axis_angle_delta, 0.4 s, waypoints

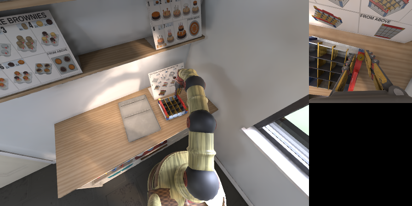R 809 -135 903, 0 0 -100, 55 -83 0, 34. Base. Camera 55 183 1866, 56 -5 -83, -9 -100 0

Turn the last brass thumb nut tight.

position: 0.0 0.0 1.4
base: 0.0 -0.1 0.0
